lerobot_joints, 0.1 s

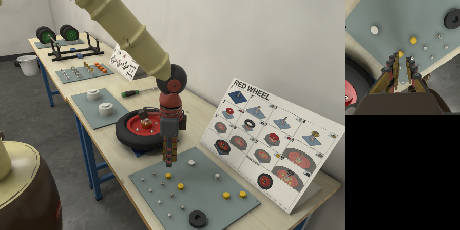R joints 0 18 20 101 1 40 14, 576 -1 90, 0 1 -100, -26 -97 -1, 16. Torso joints 231. Base. Camera 461 -579 612, 18 84 -52, 98 -19 3
{"j1.pos": 0.5, "j2.pos": 18.0, "j3.pos": 20.3, "j4.pos": 101.0, "j5.pos": 0.7, "j6.pos": 40.5, "j7.pos": 14.0, "grip.pos": 12, "t1.pos": 231.3, "forward.pos": 0.0, "left.pos": 0.0, "turn_left.pos": 0.0}

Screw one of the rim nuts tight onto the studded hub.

{"j1.pos": 5.9, "j2.pos": 19.8, "j3.pos": 20.6, "j4.pos": 99.3, "j5.pos": 0.0, "j6.pos": 40.0, "j7.pos": 18.7, "grip.pos": 12, "t1.pos": 231.4, "forward.pos": -0.1, "left.pos": 0.1, "turn_left.pos": 0.0}
